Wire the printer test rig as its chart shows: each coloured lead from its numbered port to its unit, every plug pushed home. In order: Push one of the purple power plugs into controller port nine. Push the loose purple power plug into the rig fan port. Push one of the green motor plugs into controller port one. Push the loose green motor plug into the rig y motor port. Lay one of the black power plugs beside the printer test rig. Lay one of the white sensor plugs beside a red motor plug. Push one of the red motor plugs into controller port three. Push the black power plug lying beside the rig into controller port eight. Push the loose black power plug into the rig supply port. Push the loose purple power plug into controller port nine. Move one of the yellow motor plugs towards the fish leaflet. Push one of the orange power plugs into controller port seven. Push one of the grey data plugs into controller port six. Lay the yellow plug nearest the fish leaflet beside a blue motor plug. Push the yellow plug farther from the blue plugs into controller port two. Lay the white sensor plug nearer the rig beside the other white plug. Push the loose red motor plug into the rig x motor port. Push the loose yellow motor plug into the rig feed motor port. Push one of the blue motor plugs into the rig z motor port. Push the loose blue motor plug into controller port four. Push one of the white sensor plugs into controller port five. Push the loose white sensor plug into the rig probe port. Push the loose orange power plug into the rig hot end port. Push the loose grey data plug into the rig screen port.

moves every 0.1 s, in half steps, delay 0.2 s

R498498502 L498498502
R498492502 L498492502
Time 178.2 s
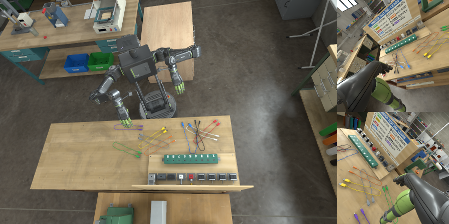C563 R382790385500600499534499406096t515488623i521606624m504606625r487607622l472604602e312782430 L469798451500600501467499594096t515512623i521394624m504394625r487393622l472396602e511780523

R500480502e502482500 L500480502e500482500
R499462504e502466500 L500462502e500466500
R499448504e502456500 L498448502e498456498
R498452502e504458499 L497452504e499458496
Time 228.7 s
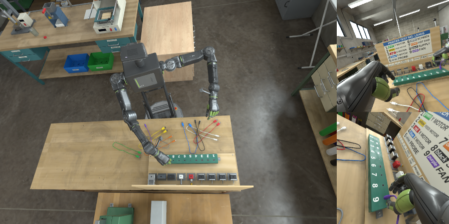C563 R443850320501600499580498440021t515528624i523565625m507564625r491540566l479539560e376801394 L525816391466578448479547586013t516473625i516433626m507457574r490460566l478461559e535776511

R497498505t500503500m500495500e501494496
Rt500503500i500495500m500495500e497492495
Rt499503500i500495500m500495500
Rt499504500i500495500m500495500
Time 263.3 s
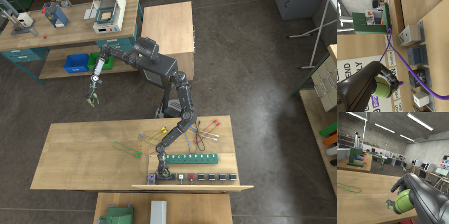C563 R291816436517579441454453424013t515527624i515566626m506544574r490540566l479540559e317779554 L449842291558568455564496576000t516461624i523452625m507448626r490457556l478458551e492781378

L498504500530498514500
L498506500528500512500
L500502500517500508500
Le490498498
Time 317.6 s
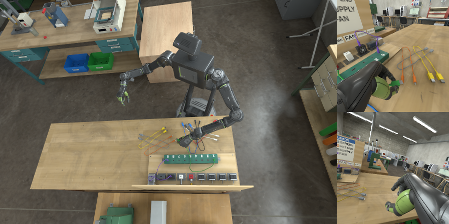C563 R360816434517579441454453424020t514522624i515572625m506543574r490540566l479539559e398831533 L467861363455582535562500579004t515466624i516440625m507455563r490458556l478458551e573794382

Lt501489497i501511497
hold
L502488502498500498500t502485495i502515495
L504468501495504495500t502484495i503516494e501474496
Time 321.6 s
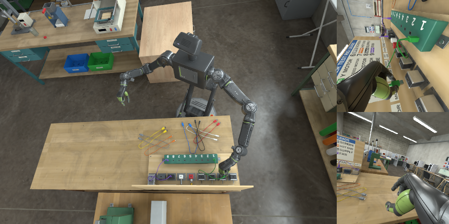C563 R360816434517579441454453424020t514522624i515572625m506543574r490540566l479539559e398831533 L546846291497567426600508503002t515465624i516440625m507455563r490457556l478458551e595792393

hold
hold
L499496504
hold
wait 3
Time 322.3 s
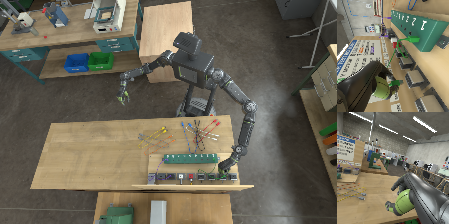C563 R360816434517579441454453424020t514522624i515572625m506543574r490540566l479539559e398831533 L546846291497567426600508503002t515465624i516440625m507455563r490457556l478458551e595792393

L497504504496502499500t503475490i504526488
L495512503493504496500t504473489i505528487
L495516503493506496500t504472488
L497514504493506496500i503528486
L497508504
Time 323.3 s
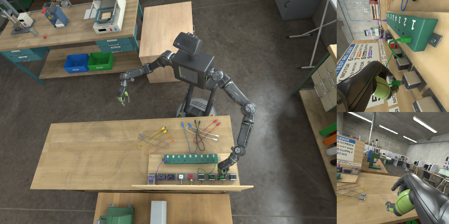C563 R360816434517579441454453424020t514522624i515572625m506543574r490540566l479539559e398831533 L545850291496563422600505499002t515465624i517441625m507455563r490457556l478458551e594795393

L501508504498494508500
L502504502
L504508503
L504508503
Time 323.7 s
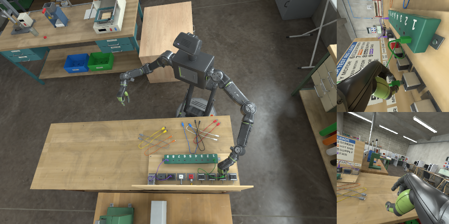C563 R360816434517579441454453424020t514522624i515572625m506543574r490540566l479539559e398831533 L545851291496562422599510503002t515465624i517441625m507455563r490457556l478458551e595798395

L504508503t506472487
L504506501
hold
hold
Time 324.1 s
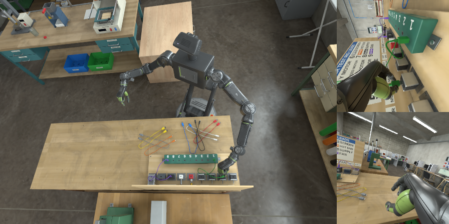C563 R360816434517579441454453424020t514522624i515572625m506543574r490540566l479539559e398831533 L545852291495561421599511503002t515465624i517441625m507455563r490457556l478458551e595800395

L504512501e496516501
L506520501e492524500
L506528501e489522502
L508530502e490520500
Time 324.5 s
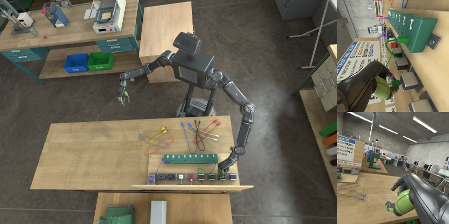C563 R360816434517579441454453424020t514522624i515572625m506543574r490540566l479539559e398831533 L545853291495561421599511503002t515465624i517440625m507455563r490457556l478458551e594802395

L506536501t507474489i505529486e489524502
L506540499e487524501
L506532499t505473488e490518500
L506528499e492514500
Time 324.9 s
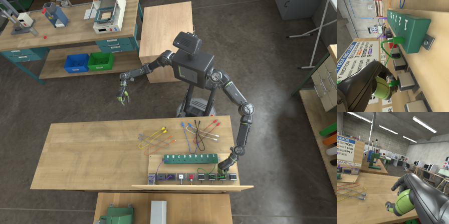C563 R360816435517579441454453424020t514522624i515572625m506543574r490540566l479539559e398831533 L545855291495561421599512503001t513464623i516440625m507455563r490457556l478458551e593804396

L502514498
L500500498
L498494498
L496490497
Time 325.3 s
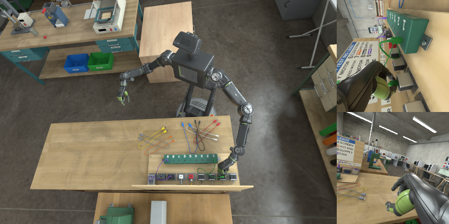C563 R360816435517579441454453424020t514522624i515572625m506543574r490540566l479539559e398831533 L545856291495561421599512503001t511463623i515439625m507455563r490457556l478458551e593806396

hold
L498492500
hold
Lt504473488i505528487
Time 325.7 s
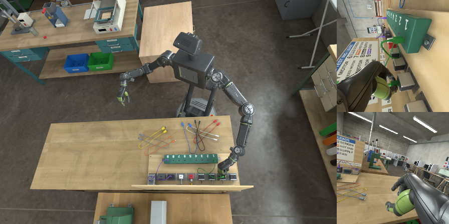C563 R360816434517579441454453424020t514522624i515572625m506543574r490540566l479539559e398831533 L545855291496562422599510503001t513464623i516440625m507455563r490457556l478458551e593804396

Lt503479492i504522491
L500494500t501493498i501508498
L500498500t500501500i499499500
Lt500503500i499497500
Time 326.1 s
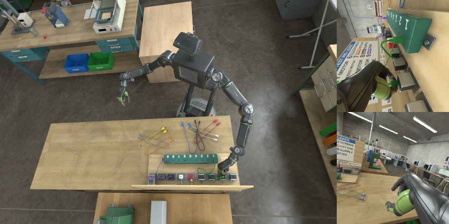C563 R360816434517579441454453424020t514522624i515572625m506543574r490540566l479539559e398831533 L545855291496562422599510503002t513464623i516440625m507455563r490457556l478458551e593804396

L500496502t500504500i499495500
L501492506t501512500i499489499m500500502r500502504l501502502
L503486515t502513500i500492499m500501507r500501503l501503503
L503476525t502508501i500495500m500500506r500502507l500502505
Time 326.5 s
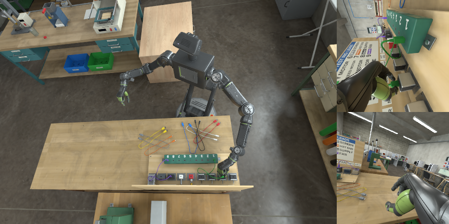C563 R360816434517579441454453424020t514522624i515572625m506543574r490540566l479539559e398831533 L545855291496562421599511503008t513469624i515435626m507455563r490457556l478458551e593804396

L501466533t501502501m499500506r500500504
L501458535m499500505r500500502l500500503
L502458531502500500500i500501500m500501504r500500502
L499454522513492505500i500501500m500500502l501500502
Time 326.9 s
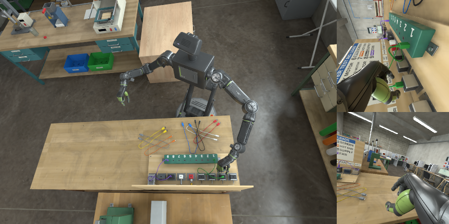C563 R360816434517579441454453424020t514522624i515572625m506543574r490540566l479539559e398831533 L545850296496562421599511503022t514479625i515428625m506456571r490459562l478461556e599800399

L499450514525486509500m500500501r500500502
L500444508530482512500r500500502l500500502
L501446506532480515500
L496448509529480516500r500501501l500500501
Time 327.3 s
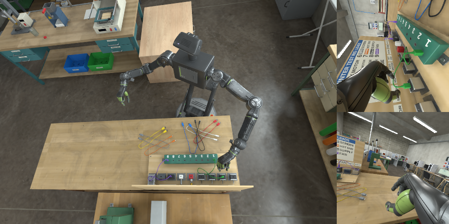C563 R360816434517579441454453424020t514522624i515572625m506543574r490540566l479539559e398831533 L545840300498570429598514511021t514478625i515428625m506457574r490459564l479461558e604791400

L490454516529482516500r500501501
L484464527529484518500
L479472534528484520500
L478476538528484522500
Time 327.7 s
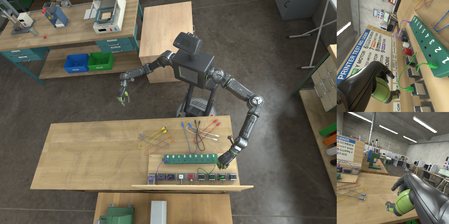C563 R360816434517579441454453424020t514522624i515572625m506543574r490540566l479539559e398831533 L543830304497585448593521530020t514478625i515428625m506457574r490460566l478461559e604785400

L478478538526484522500
L478480538526484524500
L478480538525484526500
L478480538523486527500
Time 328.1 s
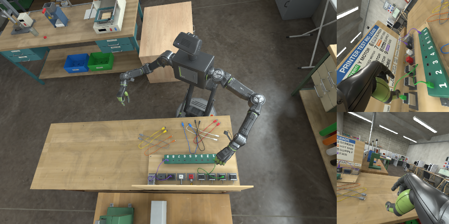C563 R360816434517579441454453424020t514522624i515572625m506543574r490540566l479539559e398831533 L539826312490592463586527544020t514478625i515428625m506457574r490460566l478461559e606784401

L480480539521486527500
L482482539521486529500
L479482541518488530500
L479482541518488530500
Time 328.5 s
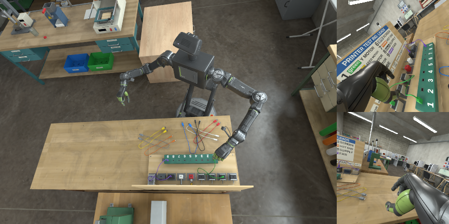C563 R360816434517579441454453424020t514522624i515572625m506543574r490540566l479539559e398831533 L533822321472593478572535560020t514478625i515428625m506457574r490460566l478461560e610782406

L480484539516488532500
L481484541513488533500
L481484541513490533500
L479484541510492529500
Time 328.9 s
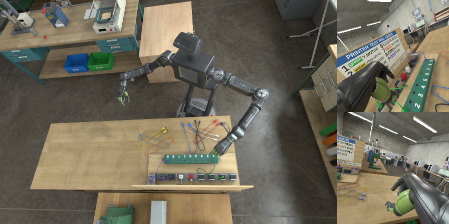C563 R360816434517579441454453424020t514522624i515572625m506543574r490540566l479539559e398831533 L528819329455588485558542570020t514478625i515428625m506457574r490460566l478461560e612780409

L480484539506494522500
L486490526
L496494511502500502500
L500496502
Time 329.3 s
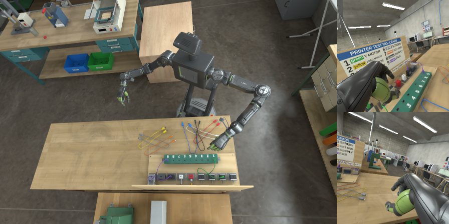C563 R360816434517579441454453424020t514522624i515572625m506543574r490540566l479539559e398831533 L524816337440579487546547576020t514478625i515428625m506457574r490460566l478461560e616778414

hold
hold
hold
B500500502
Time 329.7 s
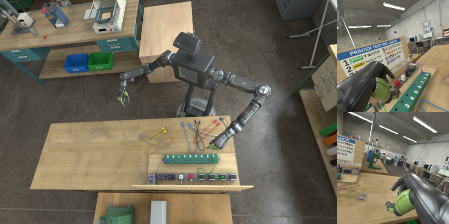C563 R360816434517579441454453424020t514522624i515572625m506543574r490540566l479539559e398831533 L523816337440579488546547576020t514478625i515428625m506457574r490460566l478461560e616778414

B500502510
B500504522
B501505533
B501507543
B501509553
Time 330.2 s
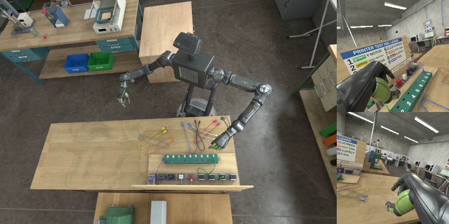C563 R364816427520579442458453422020t514522624i515572625m506543574r490540566l479539559e397831526 L531816337440579485542547578020t514478625i515428625m506457574r490460566l478461560e621778420

B501510562
B501511568
B501512573
B501513577
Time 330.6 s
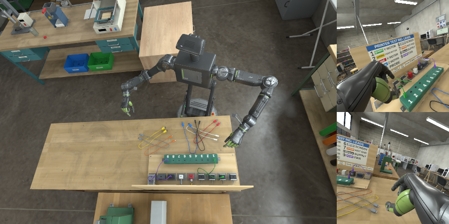C563 R380816402529579446471453416020t514522624i515572625m506543574r490540566l479539559e397831503 L560816341444579475529547584020t514478625i515428625m506457574r490460566l478461560e636778439

B501513580
B501513579
B501513578
B501513575
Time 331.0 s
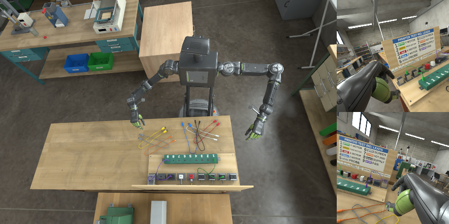C563 R409816372541579454491453412020t514522624i515572625m506543574r490540566l479539559e402831474 L598816355451579463509547588020t514478625i515428625m506457574r490460566l478461560e649777468

B501512570
B501510563
B501509556
B501508547
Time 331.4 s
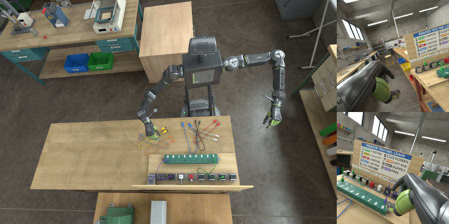C563 R442816351550579464511453412020t514522624i515572625m506543574r490540566l479539559e412831450 L630816375460579453490547588020t514478625i515428625m506457574r490460566l478461560e656777496

B500506537
B500504526
B500502514
hold
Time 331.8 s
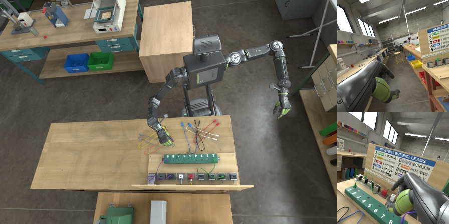C563 R464816342554579471522453414020t514522624i515572625m506543574r490540566l479539559e420831438 L647816391466579448478547586020t514478625i515428625m506457574r490460566l478461560e657778512

hold
hold
hold
hold
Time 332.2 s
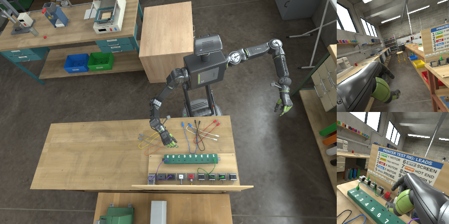C563 R466816341555579472523453415020t514522624i515572625m506543574r490540566l479539559e421831437 L649816392467579448477547585020t514478625i515428625m506457574r490460566l478461560e657778513

R508506518501492504500t500504500i500496500
R519516537505484507500
R526524550506476511500t500504500i500495500
R531526559507470514500t500504500i500495500
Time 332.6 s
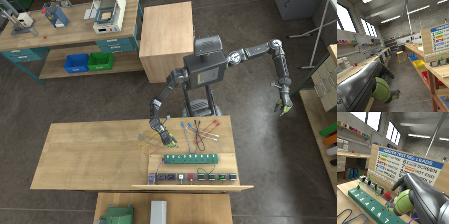C563 R467817344554580474527454415018t515524624i515570625m506543574r490540566l479539559e420831438 L649816392467579448477547585020t514478625i515428625m506457574r490460566l478461560e657778513

R534526562507468516500t501500500i500499500
R536524565507466518500t501508498i501492498m500500499r500500499l500500499
R537520567505466517500t500502500i500499500m500501500r500500501l500499500
R537520567503468517500t500508498i501491498m500500499r500500499l500500499
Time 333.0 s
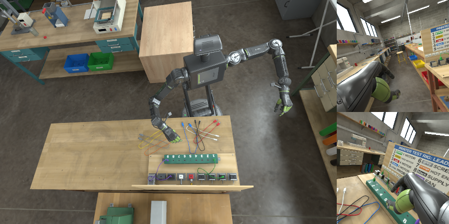C563 R473823355550586488546461420012t515527624i515566625m507543574r490540566l479539559e418830441 L649816392467579448477547585020t514478625i515428625m506457574r490460566l478461560e657778513

R537520567503468517500t501515496i502484495m500500497r500500497l500500498
R537518567500466518500t500502500i500498500m499500500r499500500l500500501
R537518567498466518500t500493502i499509502m500500502r500500502
R537520567499466516500i498512503m500500502r500500502
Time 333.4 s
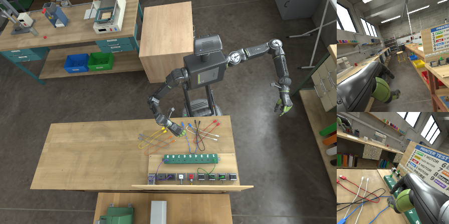C563 R482828371538593502572472436000t516539621i517552622m507543572r490540564l479539558e415827443 L649816392467579448477547585020t514478625i515428625m506457574r490460566l478461560e657778513

R537524567499466516500m500500501
R537526567497468516500
R536530565495468515500
R534536562493466515500
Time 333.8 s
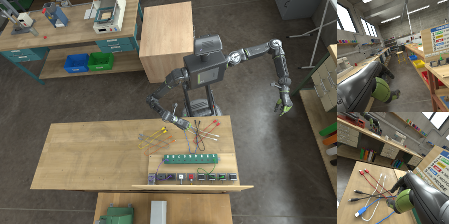C563 R489833384526596507587481454008t515530624i515564625m506543574r490540566l479539560e414826442 L649816392467579448477547585020t514478625i515428625m506457574r490460566l478461560e657778513

R531544558493466515500
R527550555491468514500e512514500
R524556550491468512500e515520505
R522560543492468511500
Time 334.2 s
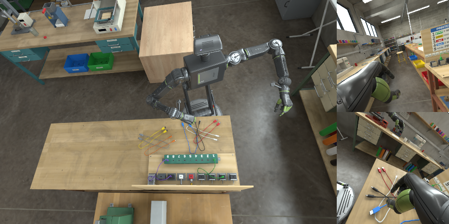C563 R496841397512599507597490478009t515529624i515564625m506543574r490540566l478539560e414826442 L649816392467579448477547585020t514478625i515428625m506457574r490460566l478461560e657778513

R514560530492472511500
R507552516492480507500
R503530507495490503500
hold
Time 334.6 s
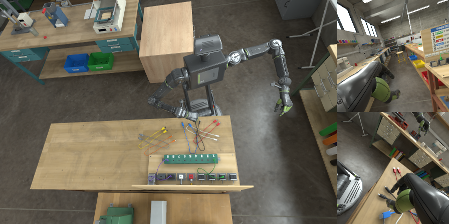C563 R500856406501600501600499503009t515529624i515564625m506543574r490540566l478539560e417831443 L649816393467579448477547585020t514478625i515428625m506457574r490460566l478461560e657777513

hold
hold
hold
hold
R496500499
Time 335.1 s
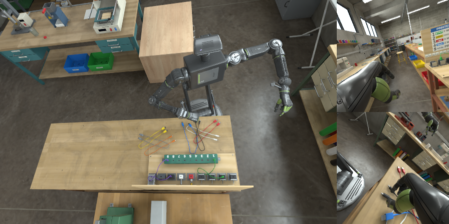C563 R501858407500600500600500505009t515529624i515564625m506543574r490540566l478539560e418831443 L649816392467579448477547585020t514478625i515428625m506457574r490460566l478461560e657777513

hold
hold
R498498500
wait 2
R512520502500496500500
R522538503500494500500
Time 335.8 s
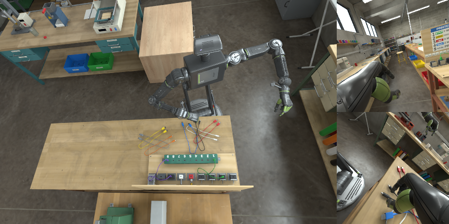C563 R500858406500600500600500505009t515529624i515564625m506543574r490540566l478539560e418831443 L649816392467579448477547585020t514478625i515428625m506457574r490460566l478461560e657778513

R516540503500494498500
R504534501498494498500
R500526502
R498518502
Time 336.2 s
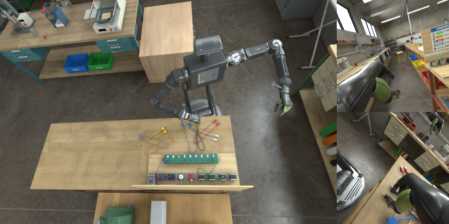C563 R504866406500600500600500510009t515529624i515564625m506543574r490540566l478539560e420834444 L649816392467579448477547585020t514478625i515428625m506457574r490460566l478461560e657778513

R498510502
hold
hold
hold
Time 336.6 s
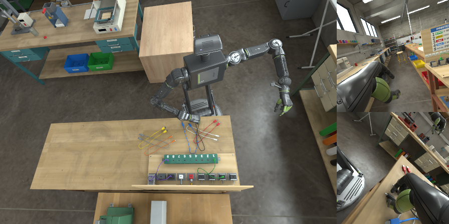C563 R504868407501600500599499510009t515529624i515564625m506543574r490540566l478539560e421834445 L649816393467579448477547585020t514478625i515428625m506457574r490460566l478461560e657777513

R498504500t499504500i500496500
R498500500
Rt500505500
Rt500504500i500495500
Rt500504500
Rt500504500i501495500
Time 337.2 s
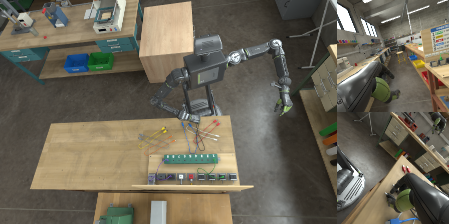C563 R504868406501600500599499510005t515532624i515561625m506543574r490540566l478539560e421834445 L649816393467579448477547585020t514478625i515428625m506457574r490460566l478461560e657778513

Rt500504500i501494500
Rt501503499i501496499
R496502501t501508497i501491496m500500498r500500498l500500498
Rt501514495i502487494m500500497r500500497l501500497
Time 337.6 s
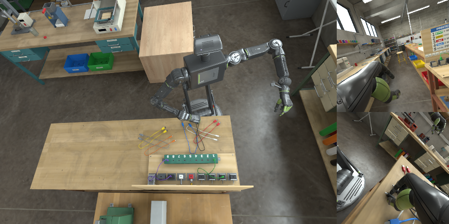C563 R504868406501600500599499510001t515535625i516558626m506543574r490540566l478539560e421834445 L649816393467579448477547585020t514478625i515428625m506457574r490460566l478461560e657778513

R496496501i502487495m500500497r500500497
R498490502t501514495i502487495m500500497r500500497l501501497
R498482500m500500497r500500497
R498474500m500500497r500500497l501500498
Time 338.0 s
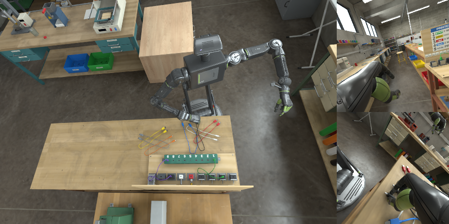C563 R504868407501600500599499510000t515536624i516556625m506544572r490540563l479539557e420834445 L649816392467579448477547585020t514478625i515428625m506457574r490460566l478461560e657778513

R498466502m500500497r500500497l500500498e502498488
R498462502
R500474502m500500497r500501497l500500498
hold
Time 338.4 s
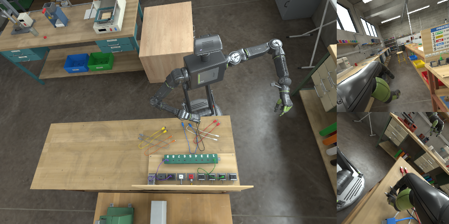C563 R503863406500600500599500510000t515536624i516557625m506544568r490540560l479540554e420834443 L649816392467579448477547585020t514478625i515428625m506457574r490460566l478461560e657778513

Rm500500497l500501498
R498500500
R498496500500502500500m500501498r500501499
R503482495500508500500
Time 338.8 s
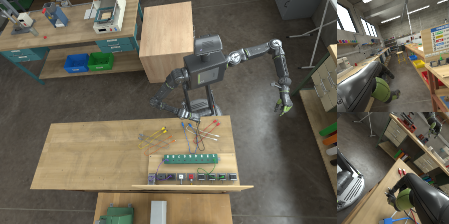C563 R504860407500600500599500510000t515536624i516557625m506544565r490541557l479540552e420833442 L649816392467579448477547585020t514478625i515428625m506457574r490460566l478461560e657778513

R511464486500516500500m500501499r499501499l500501499
R525442477500526500500
R537428469500534500500
R550428465500538500500
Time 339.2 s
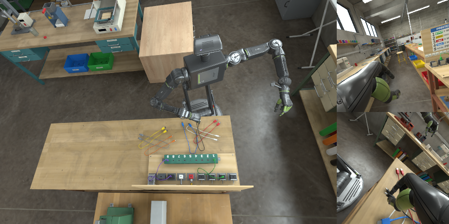C563 R505855404500600500600500501000t515536624i516557625m506545563r490542556l478541551e423834437 L649816392467579448477547585020t514478625i515428625m506457574r490460566l478461560e657778513

R560438466500538500500e583516427
R572450466500538500500e596516430
R579460465498538500500e602510433
R581470462498538500500e602504442
